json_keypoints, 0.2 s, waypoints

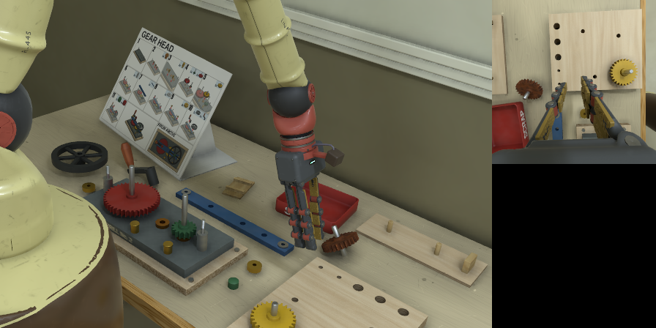R 516 -285 131, -3 -30 -95, -99 12 -1, 32. Base. Camera -412 -665 823, 76 44 -48, 54 -84 8
{"arm": {"points": [519.8, -248.7, 245.7, 542.0, -288.3, 131.6, 490.7, -282.2, 131.2]}, "base": [0.0, 0.0, 0.000]}

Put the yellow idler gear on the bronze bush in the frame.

{"arm": {"points": [464.3, -267.5, 256.6, 487.1, -294.9, 139.2, 435.9, -288.6, 139.1]}}
